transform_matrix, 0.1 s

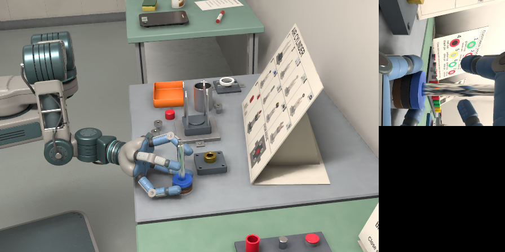R 419 -543 61, 69 -73 -3, -50 -50 71, 72, tips 0 -46 157, 46 0 157, 0 45 157, -47 0 157. Base. Camera 98 -1490 767, 30 81 -51, 93 -37 -4
matrix: 0.531 -0.495 0.688 0.419 0.470 -0.503 -0.725 -0.543 0.705 0.708 -0.034 0.061; gripper: 0.072; thumb: 0.000 -0.046 0.157; index: 0.046 0.000 0.157; middle: 0.000 0.045 0.157; ring: -0.047 0.000 0.157
base: 0.000 0.000 0.000

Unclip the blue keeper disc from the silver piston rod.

matrix: 0.530 -0.496 0.688 0.419 0.470 -0.503 -0.725 -0.543 0.706 0.708 -0.034 0.061; gripper: 0.044; thumb: 0.000 -0.034 0.154; index: 0.028 0.000 0.152; middle: 0.000 0.027 0.152; ring: -0.027 0.000 0.152
